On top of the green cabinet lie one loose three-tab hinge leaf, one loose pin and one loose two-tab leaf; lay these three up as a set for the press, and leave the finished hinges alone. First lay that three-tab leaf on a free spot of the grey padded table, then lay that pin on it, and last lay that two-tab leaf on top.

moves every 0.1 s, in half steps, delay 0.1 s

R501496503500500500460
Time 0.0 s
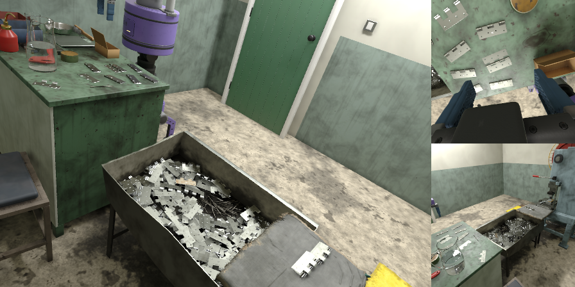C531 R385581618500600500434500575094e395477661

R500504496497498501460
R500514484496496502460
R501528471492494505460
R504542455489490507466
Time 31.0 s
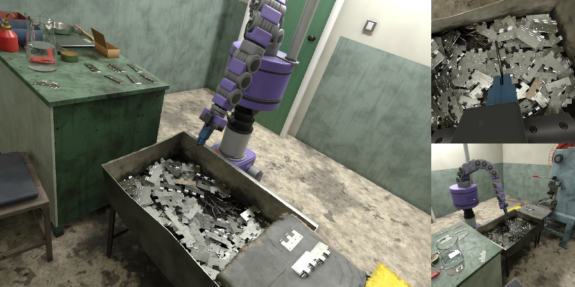C531 R522649491471591469428500569003e553535527

R568512464
R585516456500496500500
R592520452
R590520451
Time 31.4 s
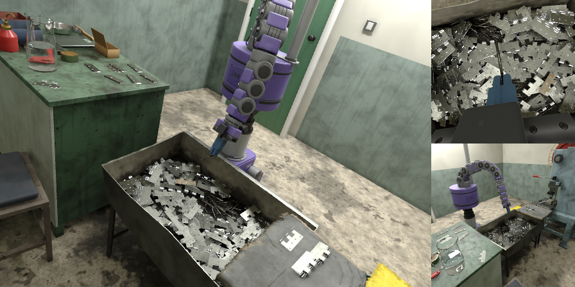C531 R538653482472591469427500568003e561538520

R583516455499496502500
R573514460
R554508469
R535504484
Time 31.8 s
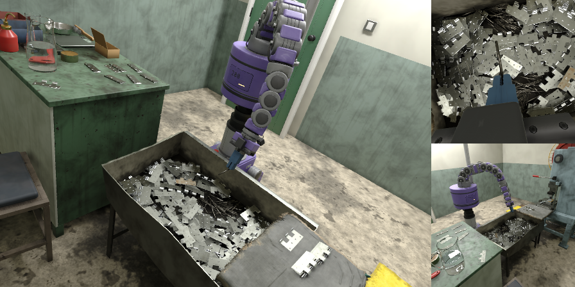C531 R555657472471591469426500567003e575544515

R517498491498498499500
hold
hold
R501496503
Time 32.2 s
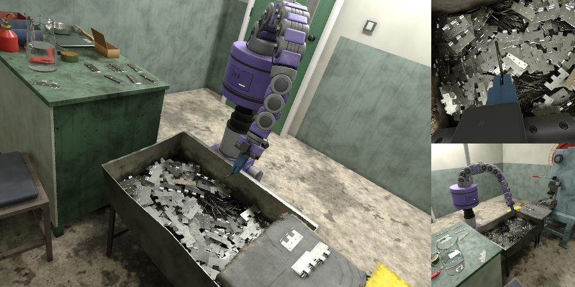C531 R558658470472591468425500566003e579546514

B500501500
B499507500
B497519500
R503498502 B495532500
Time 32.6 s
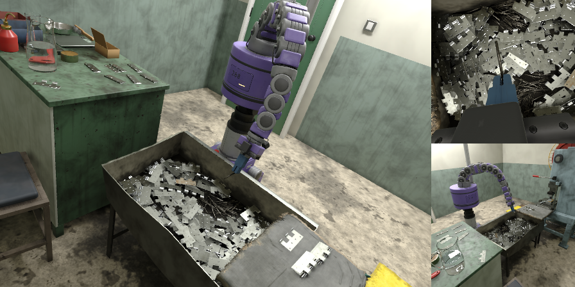C531 R559658470472591468425501566003e580546514

B494543500
B493552500
B491558500
B490561500
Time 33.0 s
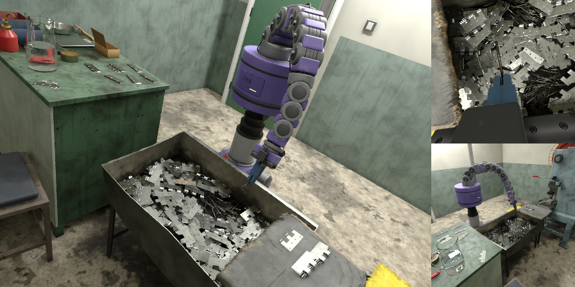C531 R579658456472591468425500566003e601546500

B490563500
B491561500
B491559500
B492553500
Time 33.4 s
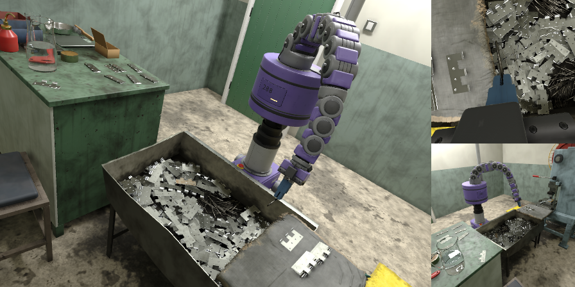C531 R600658443472591468425500566003e618546489

B493545500
B494536500
B496524500
B499511501
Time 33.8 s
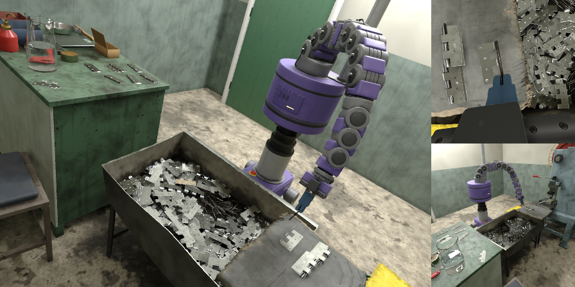C531 R615658432472591468425500566003e634545477

hold
hold
hold
hold
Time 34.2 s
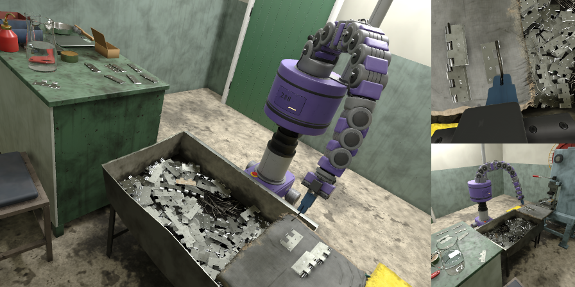C531 R615657432472591468425500566003e635545476

R505500503
hold
hold
hold
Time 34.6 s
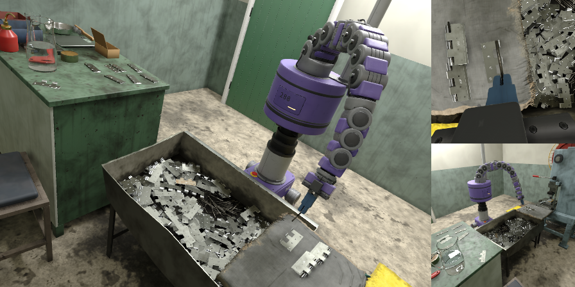C531 R616658431472591468425500566003e637545476

hold
R498508499
R495522492
R493538484
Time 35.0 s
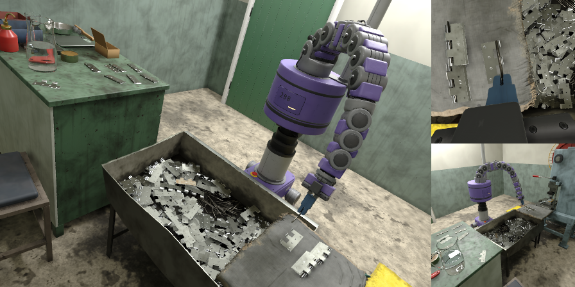C531 R616660431472591468425500566003e637547475

R491548480
R491554480
R493550484
R496542495
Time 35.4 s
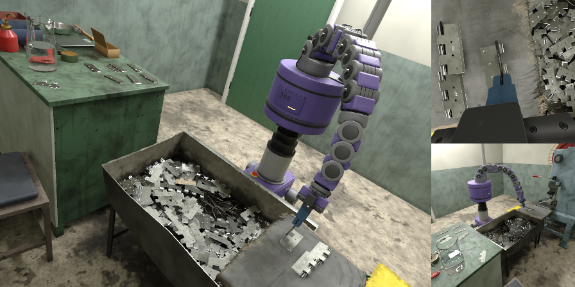C531 R614671426472591469425500566003e636558474

R498524499
R500512504
hold
hold
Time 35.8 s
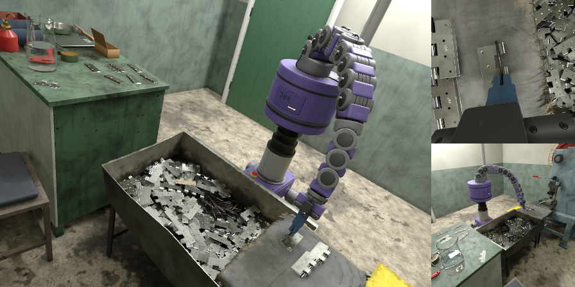C531 R614676425472591468425500566003e635565473

hold
R498502503
R498508503
R499510502500502500500
R500506500
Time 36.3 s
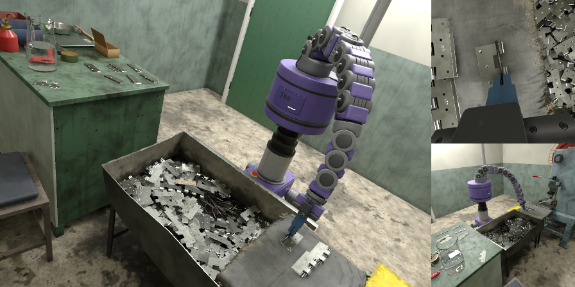C531 R613678425472591468425500566003e635567474

R499500502
R500496504500500500510
R501496503500500500507
hold
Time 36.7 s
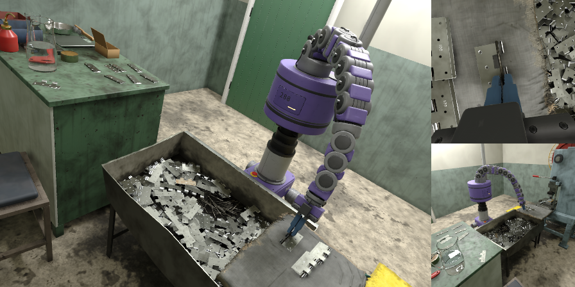C531 R613679425472591469426500567011e634568474

hold
R500494504
R500482504
R501468503500500500540
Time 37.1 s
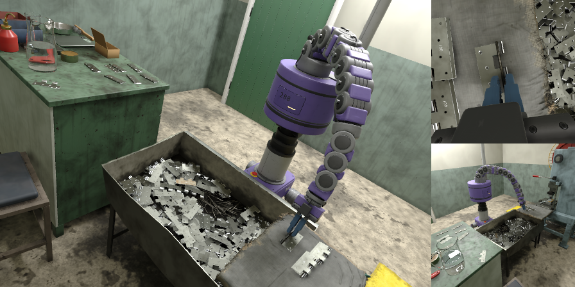C531 R613678425472591469426500567010e634568474

R499448502500498500540
R498434503500500500540
R499428506500500500540
R500432504500500500540
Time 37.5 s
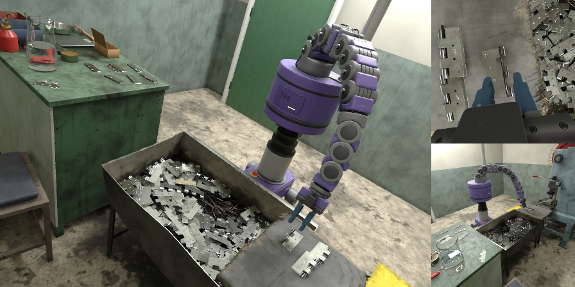C531 R613667425472591468425500566037e634558473

R499448506
R499464506
R499484506
hold
